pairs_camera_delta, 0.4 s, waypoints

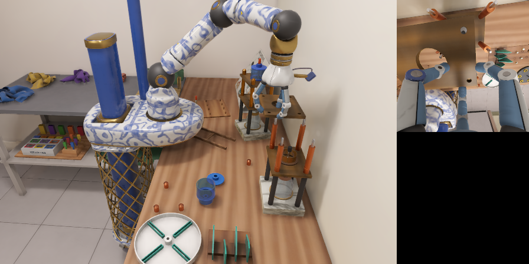R 234 -70 855, 0 85 53, -66 40 -64, 55, tips 0 -37 147, 31 17 146, -31 16 146. Base. Camera 762, -1 -85 -53

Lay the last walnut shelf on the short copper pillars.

position x=+26 y=+38 z=-37 rotation rx=+0.2 ry=+1.2 rz=-0.1 grip=-15 thumb thumb_x=+0 thumb_y=+24 thumb_z=-9 index index_x=-21 index_y=-18 index_z=-10 middle middle_x=+18 middle_y=-18 middle_z=-8 | base forward=+0 left=+0 turn_left=+0.0
